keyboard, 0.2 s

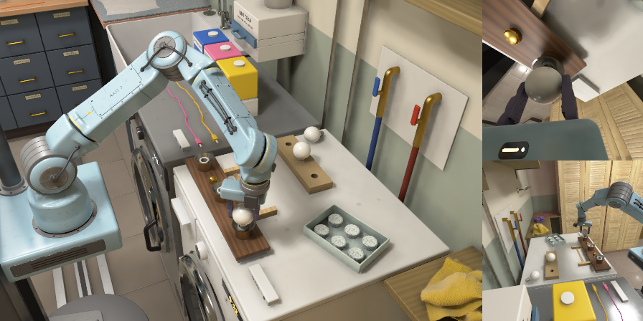R 29 779 792, 0 100 0, 98 0 -22, 52. Base. Camera 883, 0 61 79, 100 0 0

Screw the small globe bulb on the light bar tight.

> a5 s9 e24 x5
